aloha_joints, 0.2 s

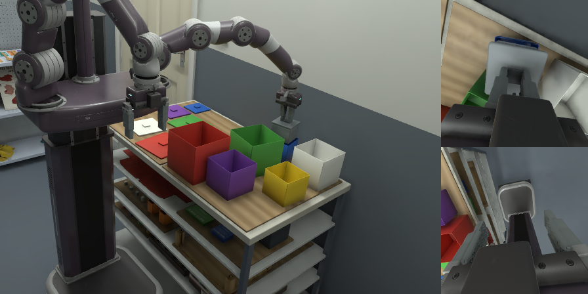R joints -30 11 12 114 0 42 30, 350 -19 1138, 0 0 -100, 0 -100 0, 94. L joints 67 66 6 56 -8 44 42, 263 726 970, -4 16 -99, 97 23 0, 24. Torso joints 830. Base. Camera 1197 -561 1619, -63 62 -46, 66 74 9
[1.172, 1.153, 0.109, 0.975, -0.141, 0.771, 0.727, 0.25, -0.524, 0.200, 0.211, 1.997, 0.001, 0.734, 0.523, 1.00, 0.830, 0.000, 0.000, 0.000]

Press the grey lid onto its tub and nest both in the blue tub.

[1.172, 1.181, 0.117, 0.961, -0.144, 0.749, 0.731, 0.00, -0.524, 0.200, 0.211, 1.997, 0.001, 0.734, 0.523, 1.00, 0.830, 0.000, 0.000, 0.000]
